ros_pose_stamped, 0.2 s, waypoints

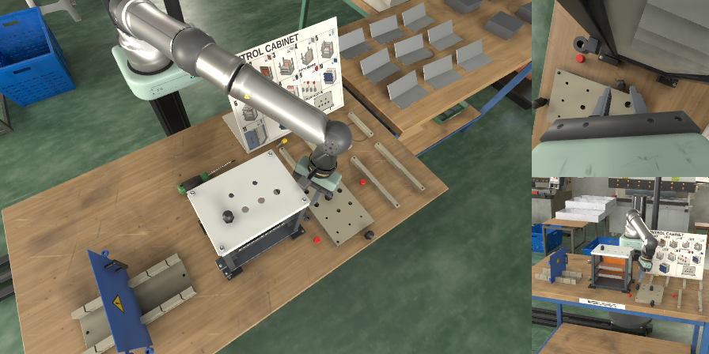R 742 184 70, 11 -22 -97, -90 -43 0, 33. Base. Camera 935 -81 750, -40 26 -88, 52 86 2
pose: {position: {x: 0.7421, y: 0.1845, z: 0.0699}, orientation: {x: 0.840, y: -0.529, z: 0.104, w: 0.065}}
gripper: {position: 0.0334}
base: {forward: 0.0000, left: 0.0000, turn_left: 0.000}

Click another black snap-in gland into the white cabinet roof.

pose: {position: {x: 0.7438, y: 0.1798, z: 0.0519}, orientation: {x: 0.840, y: -0.529, z: 0.104, w: 0.065}}
